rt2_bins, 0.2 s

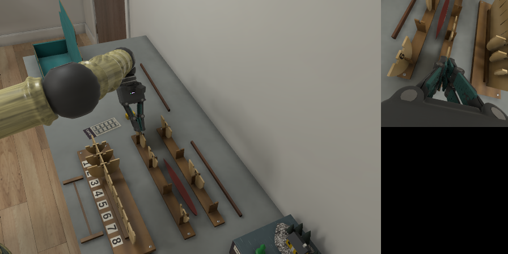R 815 -185 83, -10 -60 -79, -98 17 -1, 3. Camera 374 -966 948, 47 55 -69, 80 -59 8

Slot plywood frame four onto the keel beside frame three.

0 128 128 136 128 128 128 255
